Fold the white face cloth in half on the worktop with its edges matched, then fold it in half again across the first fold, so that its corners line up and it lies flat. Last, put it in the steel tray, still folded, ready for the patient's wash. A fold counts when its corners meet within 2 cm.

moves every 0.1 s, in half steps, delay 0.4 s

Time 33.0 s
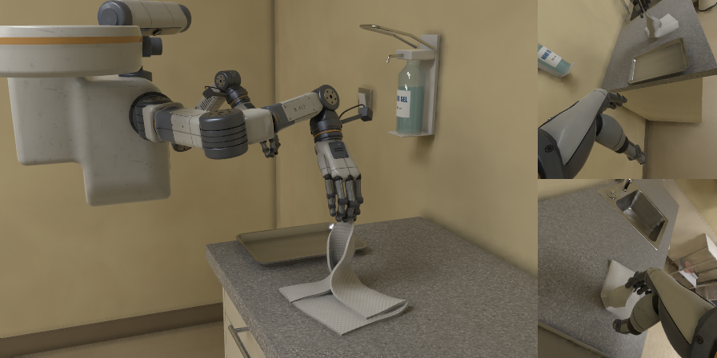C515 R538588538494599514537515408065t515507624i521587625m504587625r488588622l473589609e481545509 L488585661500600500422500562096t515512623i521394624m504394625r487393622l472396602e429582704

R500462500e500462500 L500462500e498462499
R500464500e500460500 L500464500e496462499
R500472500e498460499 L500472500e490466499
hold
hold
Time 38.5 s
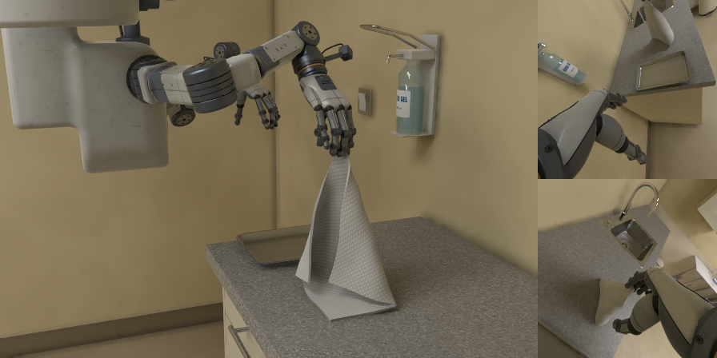C515 R532556534498600505549505413065t515507624i521586625m504587625r488588622l473589609e476524506 L488566661500600500422500562096t515512623i521394624m504394625r487393622l472396602e429563704

hold
R496500505501500498500m501500500
R491500524504500495500e499494502
R482502545505500489500e503490503
R477502564508500486500i500500501
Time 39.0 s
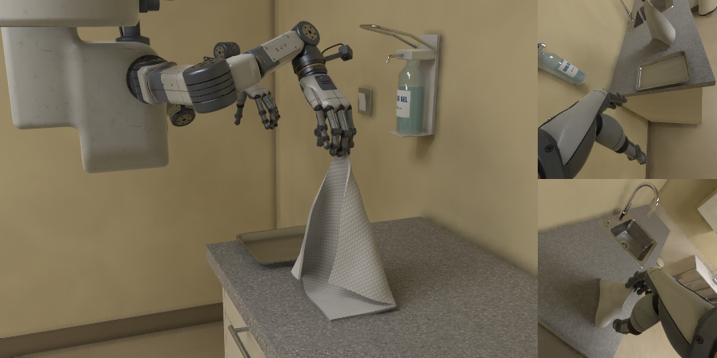C515 R532556534498600505549505413065t515507624i521587625m504587625r488588622l473589609e476524506 L488566661500600500422500562096t515512623i521394624m504394625r487393622l472396602e429563704

R474500572509500484500
R478488573511500483500m500499500e521482519
R488474569511504483500i499500500e527470523
R498458562513516483500e530450532
R505448554515524486500e526436537
